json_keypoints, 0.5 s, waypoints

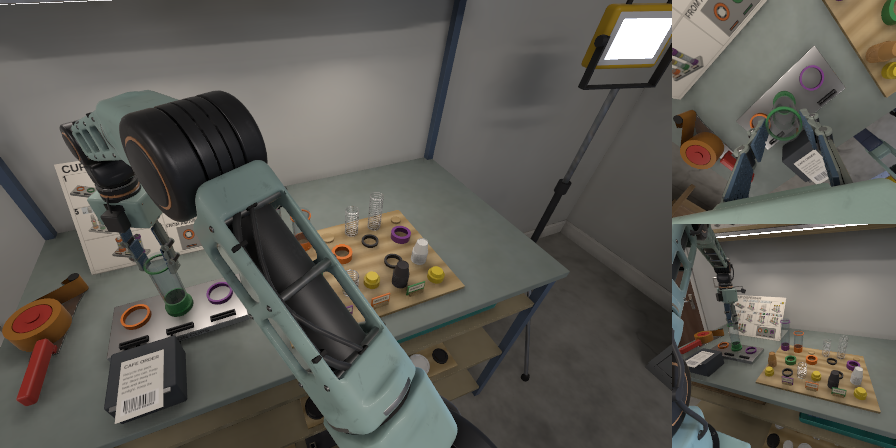R 577 287 180, 0 1 -100, -46 -89 -1, 55. Base. Camera -1 104 691, 71 -27 -65, -36 -93 0
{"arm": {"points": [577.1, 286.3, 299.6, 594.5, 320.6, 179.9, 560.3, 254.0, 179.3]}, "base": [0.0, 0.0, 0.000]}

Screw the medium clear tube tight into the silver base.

{"arm": {"points": [577.2, 287.3, 299.4, 611.6, 287.9, 179.4, 543.1, 286.9, 179.3]}, "base": [-0.1, 0.0, 0.000]}
